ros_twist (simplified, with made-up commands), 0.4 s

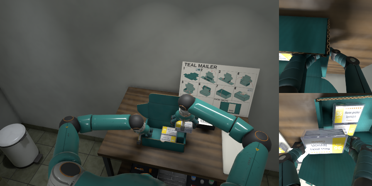R 563 -93 927, 28 0 -96, -2 100 0, 84, tips 0 -52 146, 12 49 147, -12 49 147. L 541 113 833, 45 -3 -89, 0 100 -3, 4, tips 0 10 145, 12 -10 146, -12 -10 146. Base. Camera -189 -107 1791, 72 23 -65, 26 -96 -6

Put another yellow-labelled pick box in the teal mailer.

right_twist: {linear: {x: 0.033, y: 0.166, z: -0.006}, angular: {x: 0.00, y: 0.00, z: 0.00}}
right_gripper: {position: 0.069}
right_thumb: {thumb_x: 0.000, thumb_y: 0.000, thumb_z: 0.000}
right_index: {index_x: 0.000, index_y: 0.000, index_z: 0.000}
right_middle: {middle_x: 0.000, middle_y: 0.000, middle_z: 0.000}
left_twist: {linear: {x: 0.000, y: 0.000, z: 0.000}, angular: {x: 0.00, y: 0.00, z: 0.00}}
left_gripper: {position: 0.000}
left_thumb: {thumb_x: 0.000, thumb_y: 0.000, thumb_z: 0.000}
left_index: {index_x: 0.000, index_y: 0.000, index_z: 0.000}
left_middle: {middle_x: 0.000, middle_y: 0.000, middle_z: 0.000}
cmd_vel: {linear: {x: 0.000, y: 0.000}, angular: {z: 0.000}}
